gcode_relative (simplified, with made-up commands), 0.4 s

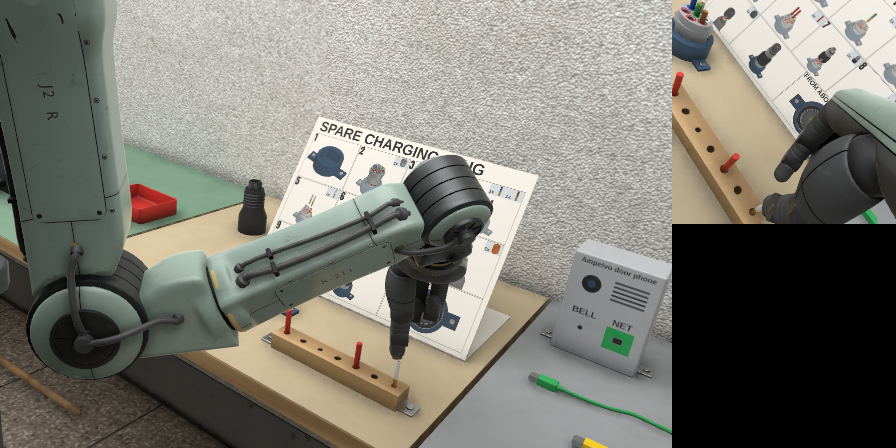R 399 -235 93, 1 0 -100, 97 26 1, 6, tips 19 38 149, 21 74 150, 8 52 90, -13 48 79. Camera -284 -412 504, 86 36 -36, 42 -90 12

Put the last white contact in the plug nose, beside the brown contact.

G91 G1 X-4.1 Y-7.6 Z-25.8 A0.0 B0.0 C0.0 S5.6
